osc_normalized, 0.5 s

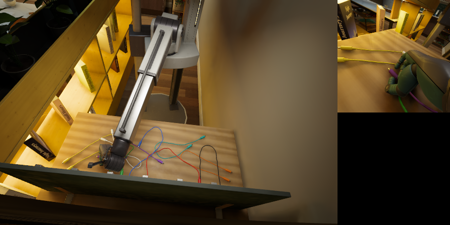R 650 -398 -4, 4 -39 -92, -99 -12 0, 12, tips 17 26 104, 18 69 104, 6 36 87, -8 31 78, -18 32 70. Base. Camera 1011 -160 899, -57 15 -81, 12 99 9

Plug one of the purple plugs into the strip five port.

[0.000, 0.000, 0.000, 0.000, 0.000, 0.000, 0.89, 0.004, 0.035, -0.005, 0.005, -0.033, -0.001, 0.000, 0.000, 0.000, 0.000, 0.000, 0.000, 0.000, 0.000, 0.000, 0.000, 0.000, 0.000]
